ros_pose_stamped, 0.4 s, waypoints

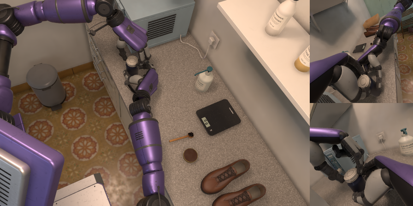R 747 543 88, -15 87 -47, 98 18 1, 65, tips 26 31 218, 41 122 219, 11 122 218, -17 75 98, -39 73 89. L 741 548 172, 1 -1 -100, -67 75 -1, 54, tips 30 -38 217, 42 -119 219, 10 -117 218, -17 -75 98, -39 -73 89. Camera 380 -247 1344, 27 38 -88, 90 -43 8
right_pose: {position: {x: 0.7475, y: 0.5428, z: 0.0879}, orientation: {x: -0.548, y: -0.660, z: -0.333, w: 0.391}}
right_gripper: {position: 0.0645}
right_thumb: {thumb_x: 0.0263, thumb_y: 0.0311, thumb_z: 0.2184}
right_index: {index_x: 0.0411, index_y: 0.1218, index_z: 0.2190}
right_middle: {middle_x: 0.0111, middle_y: 0.1219, middle_z: 0.2179}
right_ring: {ring_x: -0.0174, ring_y: 0.0754, ring_z: 0.0979}
right_little: {little_x: -0.0388, little_y: 0.0732, little_z: 0.0886}
left_pose: {position: {x: 0.7408, y: 0.5483, z: 0.1724}, orientation: {x: -0.356, y: 0.934, z: -0.006, w: 0.004}}
left_gripper: {position: 0.0538}
left_thumb: {thumb_x: 0.0300, thumb_y: -0.0381, thumb_z: 0.2172}
left_index: {index_x: 0.0417, index_y: -0.1188, index_z: 0.2194}
left_middle: {middle_x: 0.0097, middle_y: -0.1175, middle_z: 0.2184}
left_ring: {ring_x: -0.0173, ring_y: -0.0749, ring_z: 0.0978}
left_little: {little_x: -0.0386, little_y: -0.0730, little_z: 0.0889}

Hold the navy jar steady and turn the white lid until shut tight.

right_pose: {position: {x: 0.7443, y: 0.5425, z: 0.0883}, orientation: {x: -0.542, y: -0.665, z: -0.327, w: 0.397}}
right_gripper: {position: 0.0501}
right_thumb: {thumb_x: 0.0276, thumb_y: 0.0730, thumb_z: 0.2090}
right_index: {index_x: 0.0394, index_y: 0.1039, index_z: 0.2146}
right_middle: {middle_x: 0.0109, middle_y: 0.1084, middle_z: 0.2148}
right_ring: {ring_x: -0.0180, ring_y: 0.0752, ring_z: 0.0983}
right_little: {little_x: -0.0378, little_y: 0.0726, little_z: 0.0887}
left_pose: {position: {x: 0.7385, y: 0.5493, z: 0.1712}, orientation: {x: -0.358, y: 0.934, z: -0.001, w: -0.001}}
left_gripper: {position: 0.0387}
left_thumb: {thumb_x: 0.0238, thumb_y: -0.0740, thumb_z: 0.2082}
left_index: {index_x: 0.0394, index_y: -0.0992, index_z: 0.2143}
left_middle: {middle_x: 0.0100, middle_y: -0.1015, middle_z: 0.2127}
left_ring: {ring_x: -0.0175, ring_y: -0.0753, ring_z: 0.0973}
left_little: {little_x: -0.0371, little_y: -0.0723, little_z: 0.0898}
